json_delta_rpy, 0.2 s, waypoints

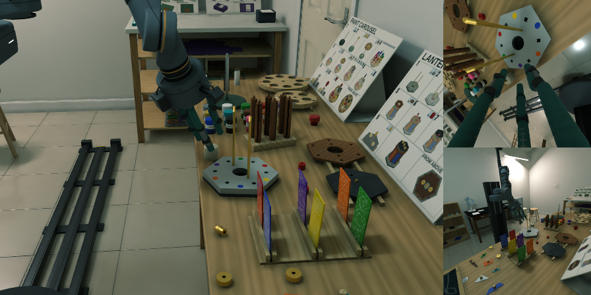R 629 -87 934, 33 32 -89, -1 -94 -34, 45. Base. Camera 563 -1033 1360, 9 90 -43, 100 -10 0

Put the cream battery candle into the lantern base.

{"arm": {"position": {"x": -7.6, "y": 14.8, "z": 12.0}, "rotation": {"roll": -9.7, "pitch": -1.4, "yaw": 20.2}}, "base": {"forward": 0.0, "left": 0.1, "turn_left": 0.0}}
